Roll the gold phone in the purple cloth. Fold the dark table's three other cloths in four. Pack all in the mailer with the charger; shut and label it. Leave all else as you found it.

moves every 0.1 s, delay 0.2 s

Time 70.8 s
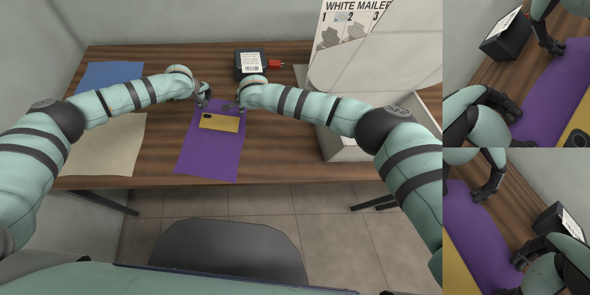C562 R516639366500600500492500600036t513515604i518563605m504564605e575575298 L482638373500600500459500409035t513484604i518436605m503436605e417577305 E506554

R501500499 L501500499
hold
L500501499
Lm500500501
Rm500499501 Lt500501501
Rt499500501
Rt500505500i500496500m500495500 Lt500496500i500504500m500505500
R500501499m500495500 L500500499t500495500
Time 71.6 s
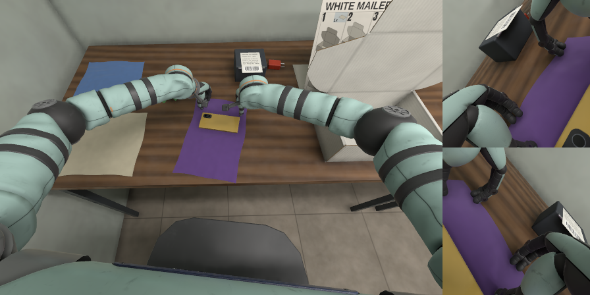C561 R516639366500600500492500600036t513515604i518563605m504564605e574575298 L482639373500600500459500409035t513485605i518436605m503437605e417577305 E506554

Rt500506500i500496500m500495500 Li500505500m500505500
Ri500496500m500495500 Lt500495500i500504500m500505500
Rt500505500i500496500m500495500 L500501499t500495500i500504500m500505500
Rt500506500i500496500m500495500 Lt500495500i500504500m500505500
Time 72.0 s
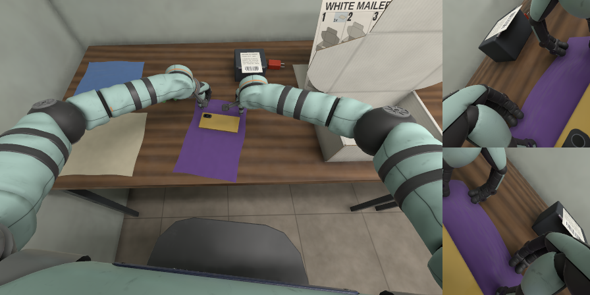C561 R515639366500600500492500600028t513518605i518559605m504558605e574575298 L482639373500600500459500409027t512481605i518441605m504442605e417577305 E506554

Rt500506499i500496500m500495500 Lt500494500i500504500m500505500
Rt500507499i500496500m500495500 Lt501494500i500504500m500505500
R501501500t500507499i500496500m500495500 L500500500t500494499i500504500m500505500
Rt500505500i500496500m500495500 Lt500493499i500504500m500505500
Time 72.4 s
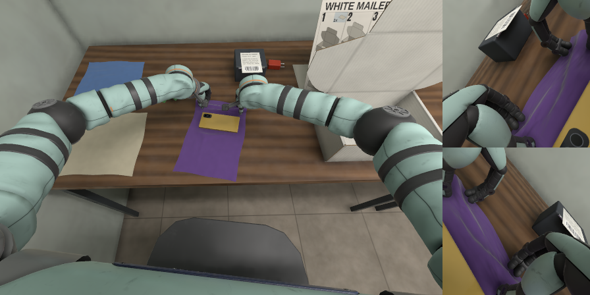C561 R515639366500600500492500600019t513522605i518554605m504552605e574575298 L482639373500600500459500409019t512478605i518446605m504448605e417577306 E506554

Rt500504500i500496500m500495500 L500501500t500494499i500504500m500505500
Rt500504500i500496500m500495500 Lt500495500i500505500m500505500
Rt500505500i500496500m500495500 Lt500496500i500505500m500505500
Rt500506500i500496500m500495500 L499500499t500496500i500505500m500505500
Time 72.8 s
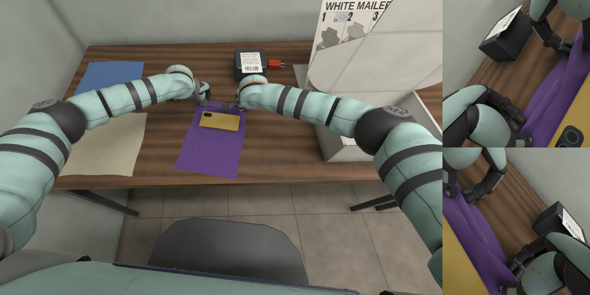C561 R515639366500600500492500600010t513526605i518549605m504547605e574575298 L482639373500600500459500409007t512472604i518451605m504454605e417577305 E506554

Rt500506500i500496500m500495500 Lt500495500i500505500m500505500
Rt500507499i500495500m500495500 Lt500495500i500505500m500505500
R501500500t500508499i500495500m500495500 Lt500495500i500505500m500504500
Rt500508499i500495499 Lt500493500i500505499
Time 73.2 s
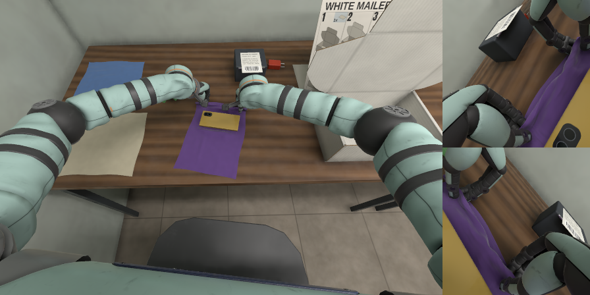C561 R515639366500600500492500600001t513530605i518545605m504541605e574575298 L482639373500600500459500409000t513469605i518456606m504459606e417577305 E506554

R501501499t500506500i500495499 Lt500494499i500502499m500501499
Rt501516494i499491496m500495497 Lt501482493i499510496m500506497
Rt503529486i498482491m501490494 Lt503469485i497520490m501511494
Rt505539477i497475486m501486491 Lt505460477i496525486m502514492
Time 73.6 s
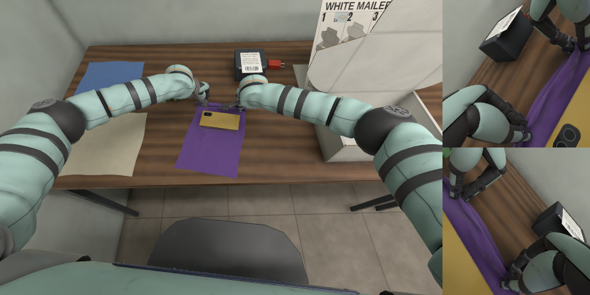C561 R516639366500600500492500600000t513531606i518542605m504540606e574575298 L482638373500600500459500409000t513469606i518458605m503460606e417577305 E506554

L500500500
Ri497476486
hold
hold
Rm501487492 L500501499
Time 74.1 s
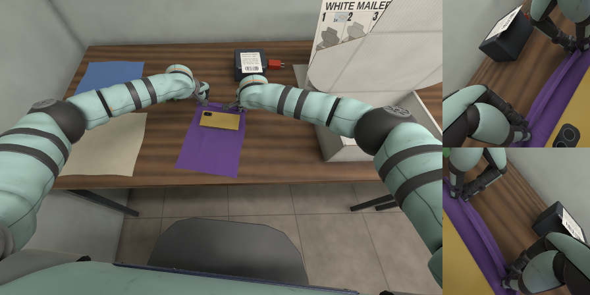C561 R516639366500600500492500600000t513532605i518541605m504538606e575575298 L482638373500600500459500409000t513468606i518459605m503462605e417577305 E506554

hold
L500500499
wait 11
R500500499 L500499499
R500498499 L499497499
R500494498 L499493497
R501491496 L500490495
R500490494 L499490494
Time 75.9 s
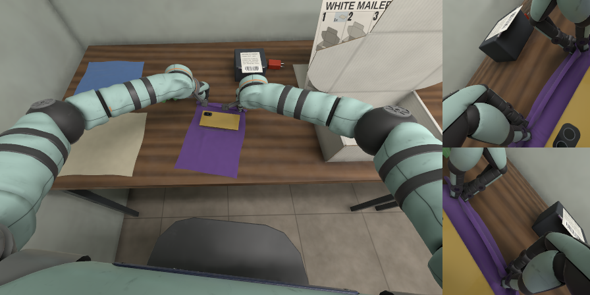C562 R515637365500600500492500600000t513532605i518541605m504538606e575575297 L482637372500600500459500409000t513468606i518459605m503462605e416577304 E506554

R500492494 L499491492
R500494493 L499492491
R499495492 L498493490
R499496491 L498494489
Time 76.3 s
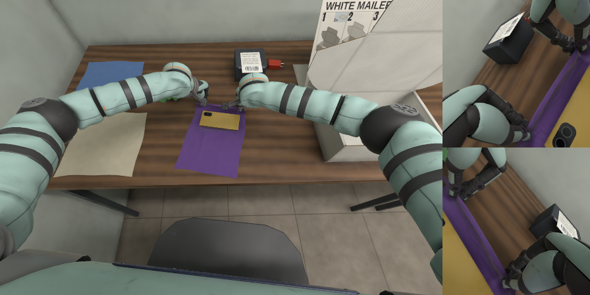C562 R515635363500600500492500600000t513532605i518541605m504538606e577574298 L482634369500600500459500409000t513468606i518459605m503462605e414575304 E506554

R499496490 L499496489
R499498490 L499498489
R499499490 L498499489
R499500490 L498501489
